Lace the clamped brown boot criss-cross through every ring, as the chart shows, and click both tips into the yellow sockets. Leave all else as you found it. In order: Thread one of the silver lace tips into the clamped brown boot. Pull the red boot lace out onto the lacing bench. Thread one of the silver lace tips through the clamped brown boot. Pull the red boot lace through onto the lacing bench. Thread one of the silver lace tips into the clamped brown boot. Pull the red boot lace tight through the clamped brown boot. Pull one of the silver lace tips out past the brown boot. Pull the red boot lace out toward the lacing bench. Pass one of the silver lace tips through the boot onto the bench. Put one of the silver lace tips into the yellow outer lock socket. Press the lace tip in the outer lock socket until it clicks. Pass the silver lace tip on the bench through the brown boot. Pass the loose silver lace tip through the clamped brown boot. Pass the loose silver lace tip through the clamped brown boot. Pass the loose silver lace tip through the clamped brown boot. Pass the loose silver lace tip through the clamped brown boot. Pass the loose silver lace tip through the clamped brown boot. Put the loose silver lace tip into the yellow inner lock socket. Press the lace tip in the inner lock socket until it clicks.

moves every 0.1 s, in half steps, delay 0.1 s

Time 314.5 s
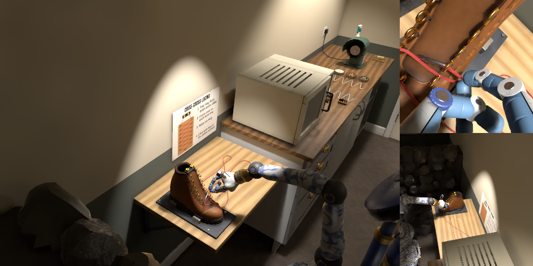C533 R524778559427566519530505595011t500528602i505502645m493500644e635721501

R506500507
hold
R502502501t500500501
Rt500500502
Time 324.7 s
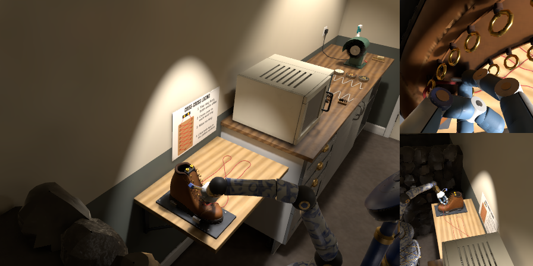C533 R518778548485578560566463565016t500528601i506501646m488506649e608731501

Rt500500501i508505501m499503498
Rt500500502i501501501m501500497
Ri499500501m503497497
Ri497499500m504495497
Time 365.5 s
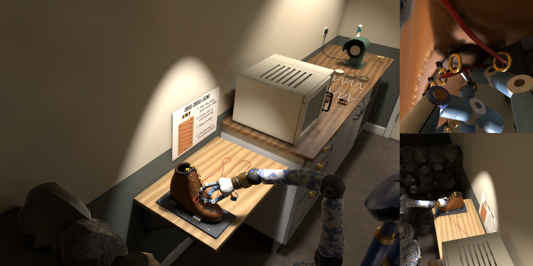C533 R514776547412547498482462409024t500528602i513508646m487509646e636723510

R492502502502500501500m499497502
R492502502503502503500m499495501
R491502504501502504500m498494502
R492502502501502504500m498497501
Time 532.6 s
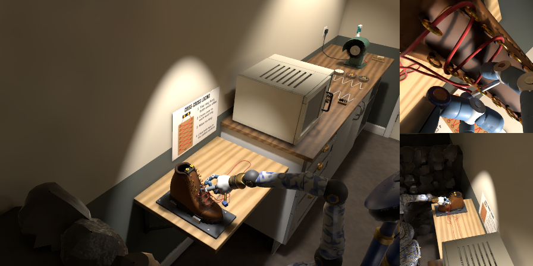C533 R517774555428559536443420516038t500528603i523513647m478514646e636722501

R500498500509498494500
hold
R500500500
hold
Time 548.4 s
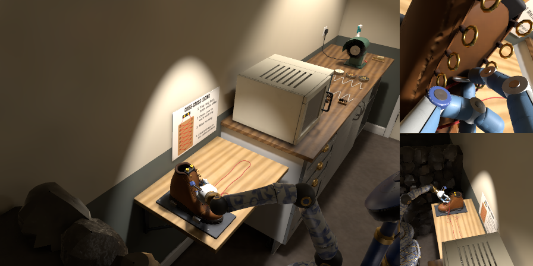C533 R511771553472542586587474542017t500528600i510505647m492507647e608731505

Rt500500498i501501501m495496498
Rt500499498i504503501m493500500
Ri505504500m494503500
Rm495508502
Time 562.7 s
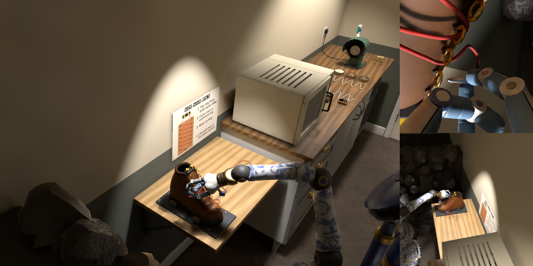C533 R499765541416552511473476407016t500528601i508504646m491505646e633732533

hold
hold
R501500498500504498500
R503500497503510497500
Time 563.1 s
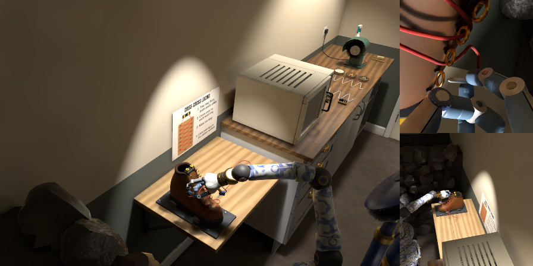C533 R499765541415552509475476406016t500529601i508504646m491505646e634733534

R503502495505518497500
R505502497505522497500
R505500497505520497500
R506498501506516499500
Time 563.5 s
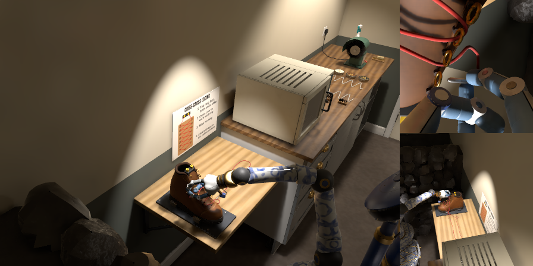C533 R499765541418553520465479409016t500528601i508504646m491505646e632729525

R505500503504510499500
R507500504
R505500505500502500500
hold
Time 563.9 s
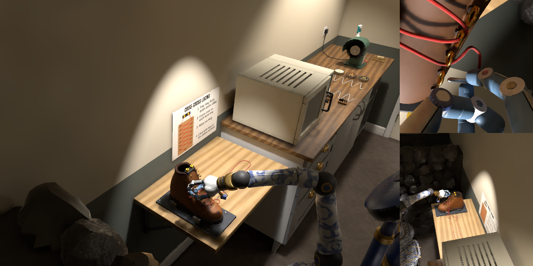C533 R501765541420553527458482411016t500528601i508504646m491505646e632726518

hold
hold
R500498502
R501498504
R504500507
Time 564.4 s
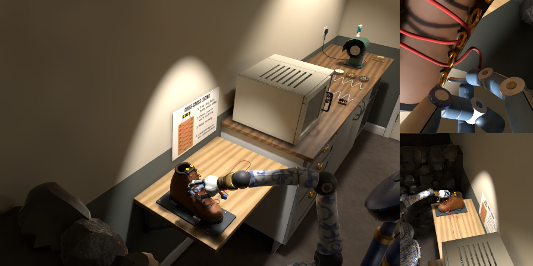C533 R501765542420553528457482411016t500529601i508504646m491505646e632726518

R504500509502502500500
R506498509e503502505
R506498509e506502509
R509498510e508502506
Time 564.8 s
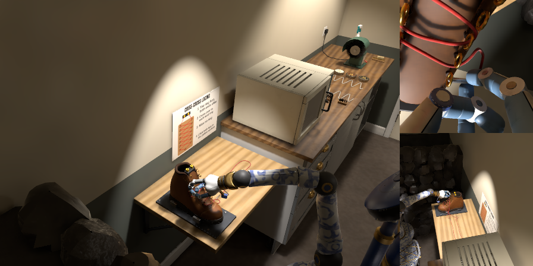C533 R502765543420553529457482412016t500528601i508504646m491505646e633726519

R508498506e507500503
R508498506e506500501
Re502500501
hold
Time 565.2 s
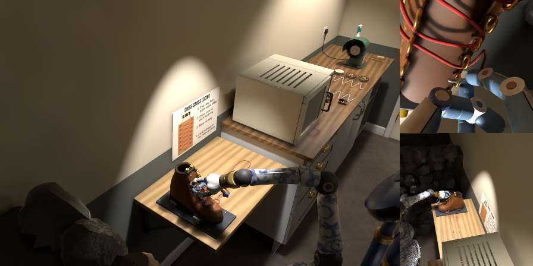C533 R503765545420553529457482412016t500529601i508504646m491505646e634726520

hold
Rt500500501i499500501m495503500
Ri498500501
Rt500499498i497499500
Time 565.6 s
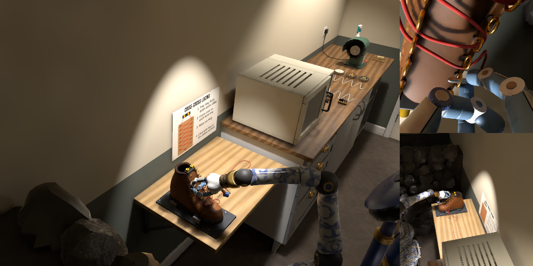C533 R503765545420553529457482412017t500528601i508504647m490506646e634726520

Rt500499498m495503499
Ri500500499m495503499
Rt500499499m494504500
Rt500500499m493504501
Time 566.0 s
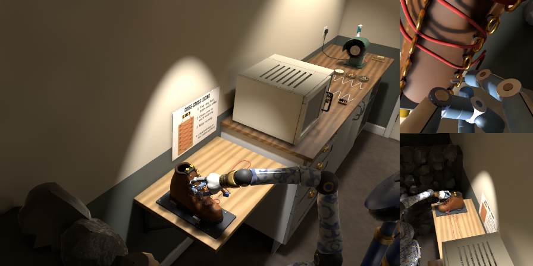C533 R503765545420553529457482412019t500528600i505504647m485509645e634726520

hold
Rt500500501m496502501
Rt500500502
hold
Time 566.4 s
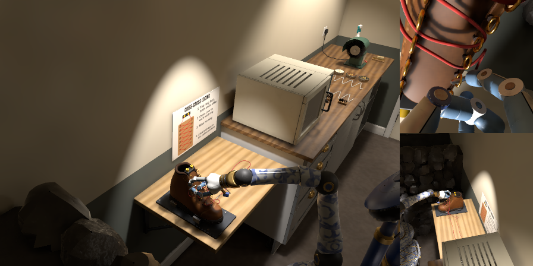C533 R503765545420553529457482412024t500528599i506504646m478513646e634726520

Rt500501502
Rt500501502
R502500500
R504502499
R505502497
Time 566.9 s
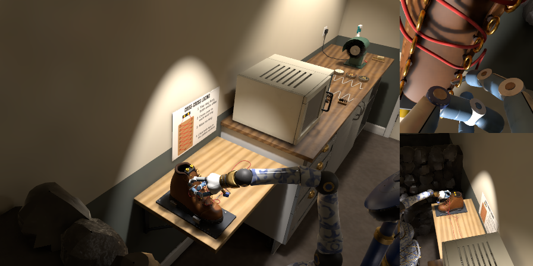C533 R504765545420553529457482412026t500528602i506504646m477513647e635726520

R507500494
R510494491
R510492491
R507494494
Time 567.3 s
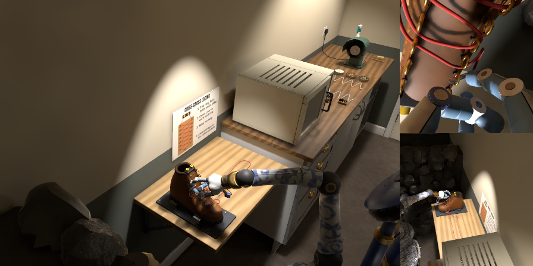C533 R505764544420553529457482412026t500529602i506504646m477513647e636725518

hold
hold
Ri505503500
hold
Ri505503500
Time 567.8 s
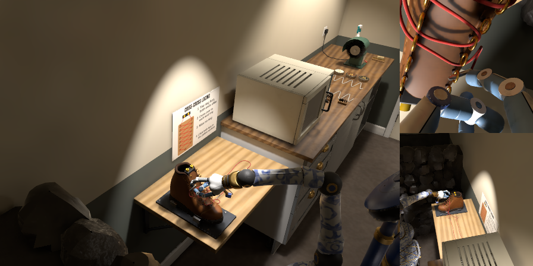C533 R506764543420553529457482412026t500528602i507504646m477513647e637725517

Ri505503500
Ri505503499
Ri505503499
Ri506503500
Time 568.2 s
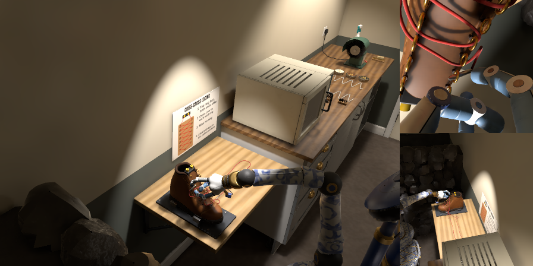C533 R506764543420553529457482412031t500529602i513508646m477513647e637725517

Ri508504501
Ri507504501
hold
hold
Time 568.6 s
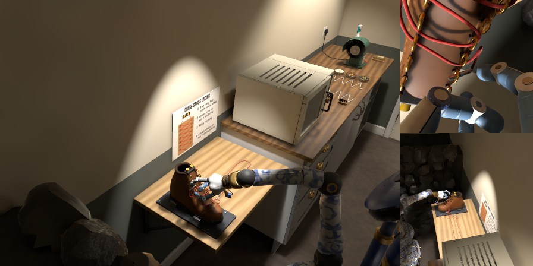C533 R506764544420553529457482412036t500528602i521512646m477513647e637725517

R502500500498504500500
R503498497495512503500
R504498491492524508500
R506498488489534513500
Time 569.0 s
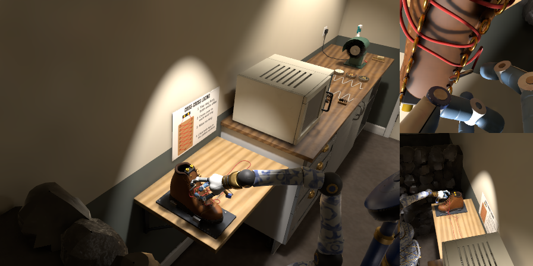C533 R506764544421553531453480414038t500529602i523513646m477513647e637724515

R509496486486546520500
R511496485483554524500
R507494484480558527500
R501498487475560526500
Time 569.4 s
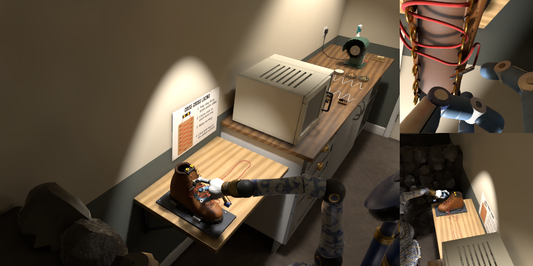C533 R508763541426547549434465433038t500529602i523513646m477513647e634722502

R496502491469562524500
R494504493466562520500
R494506493467562518500
R492506492472564519500
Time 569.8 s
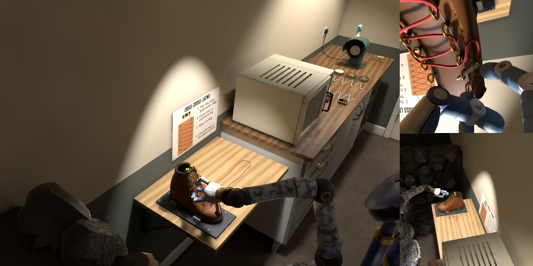C533 R508763540444549567421443476038t500529602i523513646m477513647e624725506

R492508494478566521500e407544514
R492508494485566524500e406550501
R492508494492566527500
R492506494498564527500
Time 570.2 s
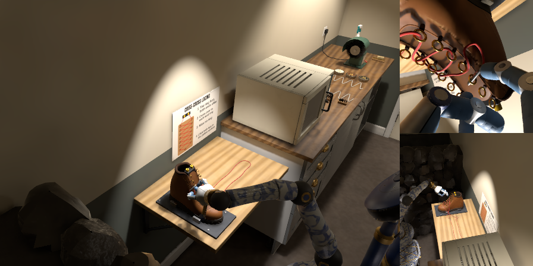C533 R508765539470555578431431522038t500529602i523513646m477513647e605734509

R495506495503556524500
R495506497505548521500
R494506499506534517500
R492508502507522511500
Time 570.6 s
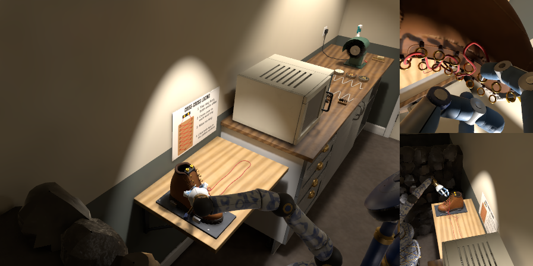C533 R507766538494553585458422546038t500528602i523514646m477513647e589745503

R489510507503512505500
R486512511502504501500
R490510509
hold
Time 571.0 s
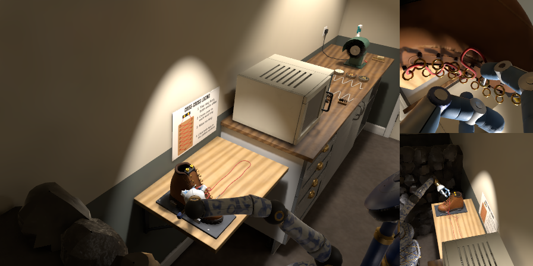C533 R505768539501551586467419548038t500529602i523514646m477513647e583751500

hold
hold
R501498504499496502500
R499498506495488503500
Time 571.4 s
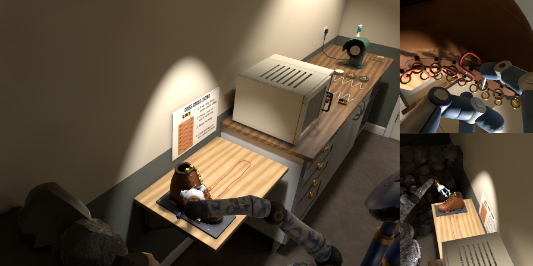C533 R504769539500550586467418548038t500528602i523514646m477513647e583751500

R502498510491478506500
R506500515490470509500
R508500517490464511500e580440545
R506502515492464510500
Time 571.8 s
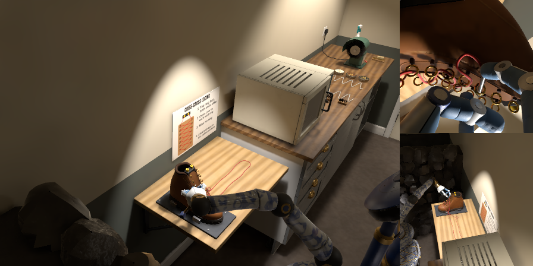C533 R504769541486554583464419546038t500529602i523514646m477513647e592743506

R503502512496472507500
R500504508497484505500i500500501
R494506510
R492506510498498500500i499500501
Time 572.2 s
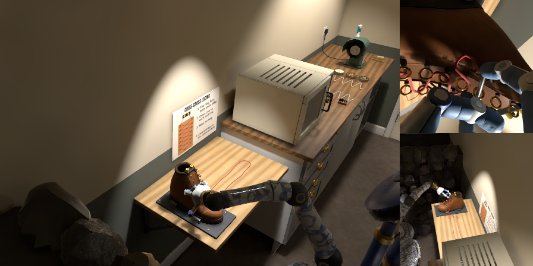C533 R504770543468555577459419541039t500529602i523513646m477513647e604735511

Ri499500500
hold
R502500501495498505500
R505498505490496509500
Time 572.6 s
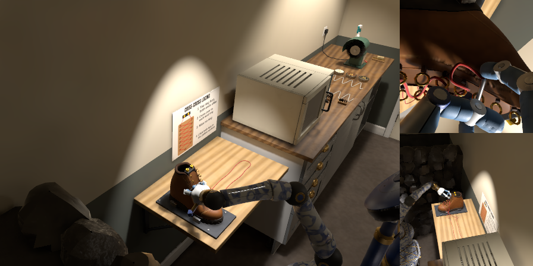C533 R503770545467556576459419542038t500529602i523513647m477513647e604735512

R510496506486492511500
R508494506485486516500
R510494506486484518500
R510494506484484518500
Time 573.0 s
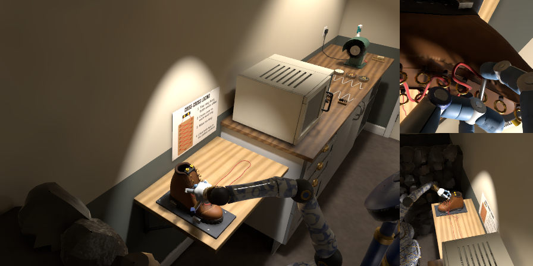C533 R504770545458559569463419546038t500529602i523513647m477513647e611732513

R509494504484484518500
R509494504484484518500
R507494503487486515500
R505496503489490513500
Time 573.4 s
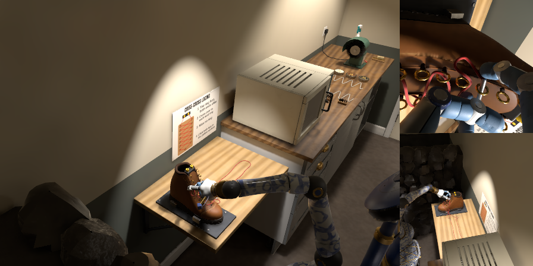C533 R506769546443559557468420551038t500528602i523513647m477513647e622727513

R503498503494494508500
R502498501
hold
hold
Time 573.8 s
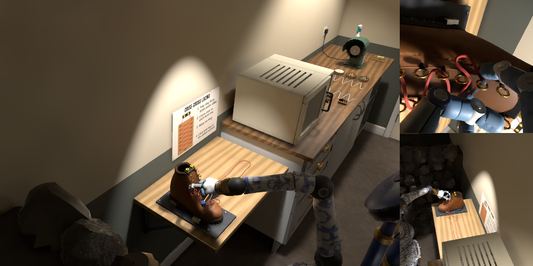C533 R506768546437558551471421554038t500529602i523513647m477513647e627725512

hold
hold
R500500500497498503500e506500507
R500498500496494507500
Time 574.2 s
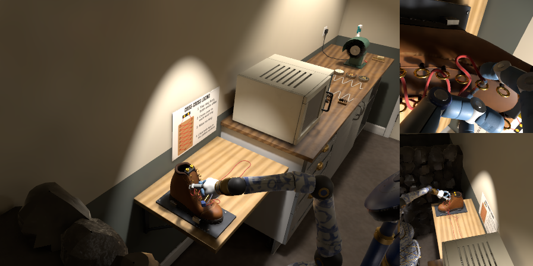C533 R506768546437558551471421554038t500528602i523513647m477513647e627725512

R502498501493490512500
R504496499491488514500
R504496501490490511500
R505498503494494508500
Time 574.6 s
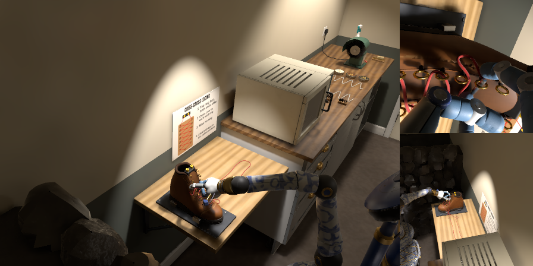C533 R506768546430556545473422556038t500529602i523513647m477513647e631724511

hold
R503500503
R501500506
R503500505
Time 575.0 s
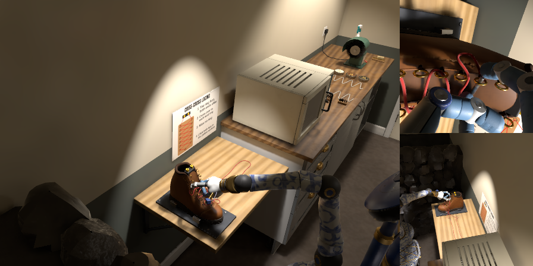C533 R507768546427555541474422557038t500529602i523513647m477513647e633724510

hold
hold
hold
R500500498496504501500
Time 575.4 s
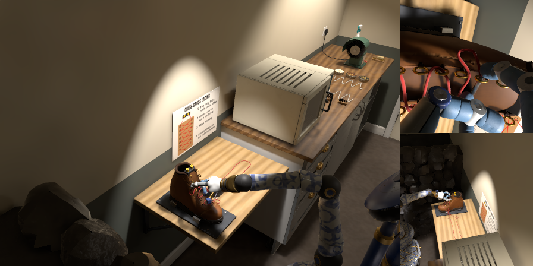C533 R507768547427555541474422557038t500529602i523513647m477513647e633724510

R499500496491508506500
R499500494490510509500
R499500494488510509500
R499502494488510509500
